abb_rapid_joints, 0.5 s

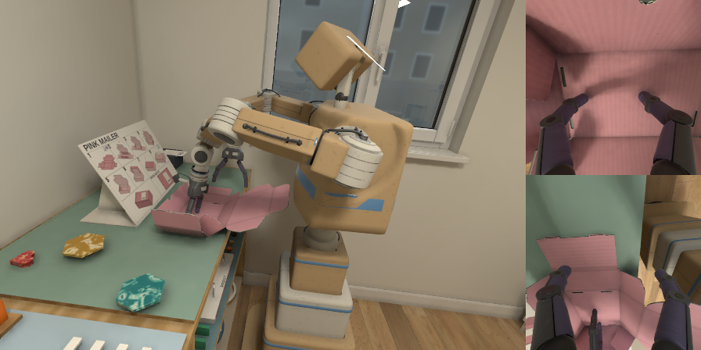R joints 100 39 -101 110 -70 6 -11, 378 -209 68, 3 21 -98, -99 13 0, 126, tips 0 -72 146, 0 71 146. L joints 103 -13 -122 65 -61 16 -100, 457 34 31, 14 1 -99, -3 -100 -1, 75, tips 0 46 146, 0 -46 147. Torso joints 480. Base. Camera 181 823 530, 5 -93 -37, -99 -9 8
T_ROB_R: MoveAbsJ [99.9,39.4,-101.4,110.3,-70.3,6.3,-10.8], vmax, fine, tool0;
T_ROB_R: g_MoveTo 126.1;
T_ROB_R: Set_thumb [0.0,-72.2,146.5];
T_ROB_R: Set_index [0.0,71.4,146.5];
T_ROB_L: MoveAbsJ [102.7,-12.7,-122.5,65.3,-60.7,15.7,-100.3], vmax, fine, tool0;
T_ROB_L: g_MoveTo 75.2;
T_ROB_L: Set_thumb [0.0,46.1,146.2];
T_ROB_L: Set_index [0.0,-45.8,146.7];
Set_torso [480.0];
Set_base [0.0,0.0,0.0];

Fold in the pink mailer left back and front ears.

T_ROB_R: MoveAbsJ [97.0,41.7,-100.3,111.7,-66.1,3.7,-9.0], vmax, fine, tool0;
T_ROB_R: Set_thumb [0.0,-72.3,146.4];
T_ROB_R: Set_index [0.0,71.5,146.4];
T_ROB_L: MoveAbsJ [101.2,-12.6,-123.1,64.8,-59.5,14.9,-100.6], vmax, fine, tool0;
T_ROB_L: g_MoveTo 73.9;
T_ROB_L: Set_thumb [0.0,47.4,146.2];
T_ROB_L: Set_index [0.0,-42.2,148.6];
